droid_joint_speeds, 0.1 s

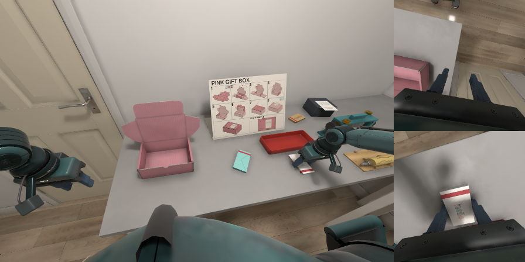R joints 92 84 -126 87 92 -48 3, 377 -546 14, 15 1 -99, 3 100 1, 55. L joints 111 72 -121 129 79 -71 56, 375 285 153, 17 -1 -98, 4 100 -1, 50. Torso joints 471. Base. Head -11 43. Camera 110 -16 554, 72 -14 -68, -20 -98 0

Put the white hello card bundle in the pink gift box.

[0.02, 0.03, 0.02, 0.01, 0.00, -0.04, -0.02, 0.53, 0.00, 0.00, 0.00, 0.00, 0.00, 0.00, 0.00, 0.54, 0.000, 0.000, 0.000, 0.00, 0.00, 0.00]
